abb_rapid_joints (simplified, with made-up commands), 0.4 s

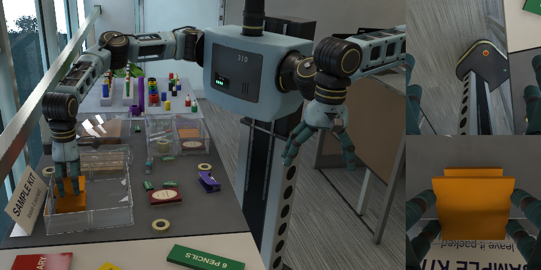R joints 93 19 -112 58 104 -74 -24, 590 -144 875, -1 0 -100, 49 87 0, 71, tips 19 -43 131, 19 44 131, -19 44 131, -19 -44 131. L joints 45 130 -33 135 -58 84 -31, 273 391 1063, 1 0 -100, 67 -74 0, 112, tips 19 66 131, 19 -66 131, -19 -66 131, -19 66 131. Torso joints 680. Base. Camera 964 740 1451, -64 -65 -42, -73 69 4
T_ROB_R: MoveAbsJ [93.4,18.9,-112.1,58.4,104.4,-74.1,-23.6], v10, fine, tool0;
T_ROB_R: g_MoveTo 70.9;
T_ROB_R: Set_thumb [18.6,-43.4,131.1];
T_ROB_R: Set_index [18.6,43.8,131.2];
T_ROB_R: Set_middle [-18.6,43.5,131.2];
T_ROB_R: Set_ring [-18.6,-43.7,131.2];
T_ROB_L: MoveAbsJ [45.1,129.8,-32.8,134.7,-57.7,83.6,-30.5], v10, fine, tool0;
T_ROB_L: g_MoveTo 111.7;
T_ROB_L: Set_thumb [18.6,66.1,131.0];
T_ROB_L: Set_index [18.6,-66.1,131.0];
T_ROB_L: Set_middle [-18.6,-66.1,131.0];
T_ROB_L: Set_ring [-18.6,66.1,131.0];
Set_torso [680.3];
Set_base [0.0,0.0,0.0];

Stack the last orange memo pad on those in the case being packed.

T_ROB_R: MoveAbsJ [92.5,18.4,-112.3,57.5,103.7,-73.1,-23.8], v30, fine, tool0;
T_ROB_R: g_MoveTo 56.1;
T_ROB_R: Set_thumb [18.6,-34.5,130.8];
T_ROB_R: Set_index [18.6,29.4,130.8];
T_ROB_R: Set_middle [-18.6,30.0,130.9];
T_ROB_R: Set_ring [-18.6,-29.7,131.0];
Set_base [-0.1,0.1,0.0];
